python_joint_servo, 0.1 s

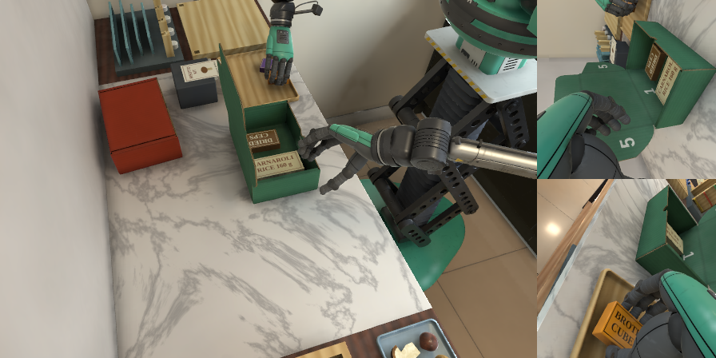R joints 14 56 -24 102 84 -63 -68, 431 -256 39, 17 -4 -98, 18 98 -1, 39, tips 16 18 124, 21 72 125, 4 71 125, -13 70 121, -27 69 110. L joints 33 71 -39 113 94 -37 -83, 511 224 187, 71 -3 -71, 2 100 -1, 68, tips 15 -5 125, 21 -88 125, 4 -88 125, -13 -89 122, -28 -90 109. Torso joints 356. Base. Camera 743 661 779, -18 -59 -79, -96 29 0
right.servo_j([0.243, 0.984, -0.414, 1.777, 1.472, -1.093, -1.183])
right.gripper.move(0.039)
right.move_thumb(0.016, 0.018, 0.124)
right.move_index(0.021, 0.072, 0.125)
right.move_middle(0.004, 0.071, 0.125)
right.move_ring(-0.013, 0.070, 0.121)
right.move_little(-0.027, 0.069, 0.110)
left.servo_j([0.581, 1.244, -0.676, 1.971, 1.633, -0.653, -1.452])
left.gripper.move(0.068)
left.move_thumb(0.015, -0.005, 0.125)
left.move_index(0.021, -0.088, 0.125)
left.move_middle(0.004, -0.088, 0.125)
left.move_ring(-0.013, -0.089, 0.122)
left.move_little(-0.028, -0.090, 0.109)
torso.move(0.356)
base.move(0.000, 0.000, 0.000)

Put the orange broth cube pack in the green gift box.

right.servo_j([0.301, 1.007, -0.396, 1.831, 1.489, -1.159, -1.108])
right.gripper.move(0.024)
right.move_thumb(0.016, 0.030, 0.122)
right.move_index(0.021, 0.067, 0.124)
right.move_middle(0.004, 0.068, 0.124)
right.move_ring(-0.013, 0.067, 0.121)
left.servo_j([0.581, 1.244, -0.676, 1.970, 1.634, -0.653, -1.453])
left.gripper.move(0.067)
left.move_thumb(0.015, -0.005, 0.124)
left.move_ring(-0.013, -0.088, 0.122)
